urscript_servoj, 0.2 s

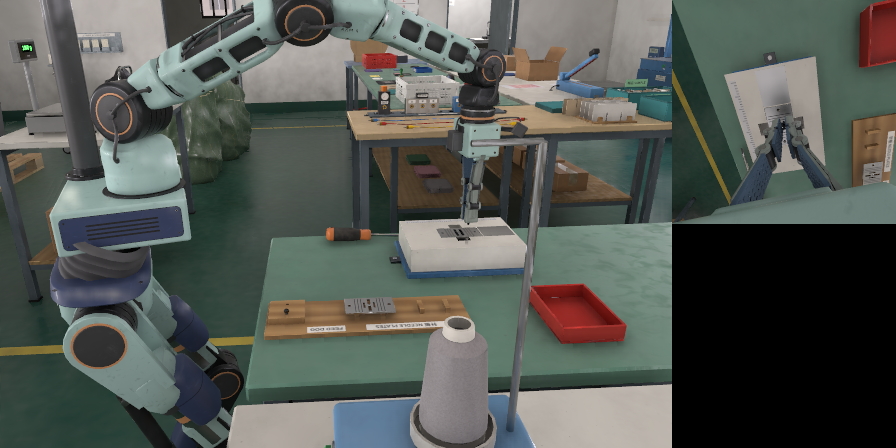R joints 34 59 40 65 -36 68 -164, 643 -150 108, -1 0 -100, -19 -98 0, 8. Torso joints 359. Base. Camera 80 -1041 480, 28 89 -36, 95 -31 -2
servoj([0.5865, 1.0335, 0.6939, 1.1318, -0.6320, 1.1910, -2.8651])
rq_move(241)
set_torso([0.359])
set_base([0.000, 0.000, 0.0000])

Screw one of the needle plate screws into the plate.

servoj([0.5551, 1.0783, 0.6887, 1.0649, -0.6465, 1.1956, -2.8980])
rq_move(255)
